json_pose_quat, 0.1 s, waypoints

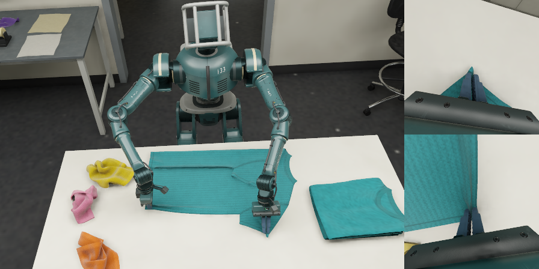R 563 -289 815, -1 0 -100, 100 0 -1, 5. L 717 205 818, 51 -1 -86, 0 -100 1, 5. Base. Camera 1586 -32 2281, -70 0 -71, 3 100 -4
{"right": {"position": [0.563, -0.289, 0.815], "rotation": [0.002, -0.708, -0.707, 0.003], "gripper": 0.005}, "left": {"position": [0.717, 0.205, 0.818], "rotation": [0.004, 0.965, 0.000, 0.263], "gripper": 0.005}, "base": [0.000, 0.000, 0.000]}

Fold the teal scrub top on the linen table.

{"right": {"position": [0.558, -0.288, 0.818], "rotation": [0.004, -0.708, -0.707, 0.005], "gripper": 0.007}, "left": {"position": [0.700, 0.205, 0.834], "rotation": [0.002, 0.965, 0.001, 0.261], "gripper": 0.007}}
